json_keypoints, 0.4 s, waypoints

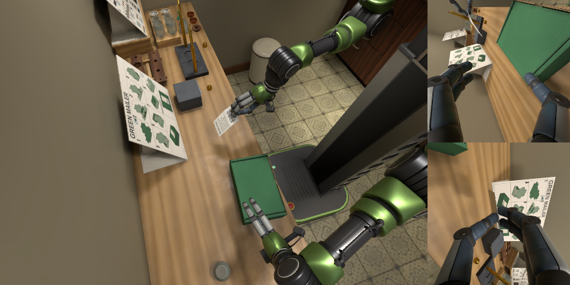R 454 -147 973, 83 5 -55, 55 4 83, 0, tips 0 -8 145, 12 6 147, -12 6 146. L 505 211 947, 13 -88 -46, -28 41 -87, 90, tips 0 54 145, 12 -53 147, -12 -53 147. Base. Camera 629 297 1619, -9 -47 -88, -97 25 -4
{"right": {"points": [354.4, -153.3, 1039.2, 448.6, -147.8, 964.4, 459.7, -147.1, 981.0], "thumb": [0.0, -8.2, 145.4], "index": [11.5, 5.5, 147.4], "middle": [-11.5, 6.1, 145.5]}, "left": {"points": [489.4, 316.4, 1001.5, 489.0, 233.2, 899.0, 520.1, 188.2, 994.4], "thumb": [0.0, 54.3, 145.3], "index": [11.5, -52.7, 147.1], "middle": [-11.5, -52.8, 147.1]}, "base": [0.0, 0.0, 0.000]}

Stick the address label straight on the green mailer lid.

{"right": {"points": [349.7, -54.3, 1047.8, 444.7, -48.0, 974.0, 455.9, -47.4, 991.3], "thumb": [0.0, -3.4, 143.4], "index": [11.5, 2.2, 146.2], "middle": [-11.5, 2.7, 144.0]}, "left": {"points": [490.0, 317.1, 1001.6, 489.7, 233.8, 899.4, 520.6, 189.1, 994.3], "thumb": [0.0, 53.9, 145.4], "index": [11.5, -52.5, 147.0], "middle": [-11.5, -53.3, 146.8]}, "base": [0.0, 0.1, 0.000]}
